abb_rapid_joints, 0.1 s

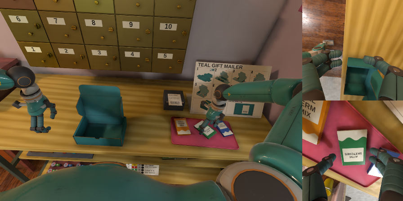R joints 101 79 -113 87 -74 53 -101, 500 -423 35, 0 0 -100, 54 -84 0, 82, tips 0 -50 146, 12 49 147, -12 49 147. L joints 101 83 -92 110 -85 71 47, 461 309 132, 0 0 -100, 100 0 0, 46, tips 0 32 130, 12 -31 130, -12 -31 130. Torso joints 436. Base. Camera 19 -77 651, 75 -7 -66, -6 -100 4
T_ROB_R: MoveAbsJ [101.1,79.0,-113.3,86.7,-74.4,52.8,-100.8], vmax, fine, tool0;
T_ROB_R: g_MoveTo 82.4;
T_ROB_R: Set_thumb [0.0,-50.3,145.6];
T_ROB_R: Set_index [11.5,49.3,146.6];
T_ROB_R: Set_middle [-11.5,49.1,146.7];
T_ROB_L: MoveAbsJ [101.3,83.3,-91.6,110.3,-84.7,71.3,47.5], vmax, fine, tool0;
T_ROB_L: g_MoveTo 45.9;
T_ROB_L: Set_thumb [0.0,32.1,129.7];
T_ROB_L: Set_index [11.5,-30.9,130.4];
T_ROB_L: Set_middle [-11.5,-30.8,130.3];
Set_torso [435.7];
Set_base [0.0,0.0,0.0];

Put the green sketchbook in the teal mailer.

T_ROB_R: MoveAbsJ [99.4,78.0,-113.3,86.0,-74.8,51.1,-100.7], vmax, fine, tool0;
T_ROB_R: g_MoveTo 83.0;
T_ROB_R: Set_thumb [0.0,-50.6,145.6];
T_ROB_R: Set_index [11.5,49.6,146.5];
T_ROB_R: Set_middle [-11.5,49.7,146.7];
T_ROB_L: g_MoveTo 46.2;
T_ROB_L: Set_thumb [0.0,32.2,129.6];
T_ROB_L: Set_index [11.5,-31.1,130.3];
T_ROB_L: Set_middle [-11.5,-30.7,130.0];
Set_base [0.0,0.2,0.0];
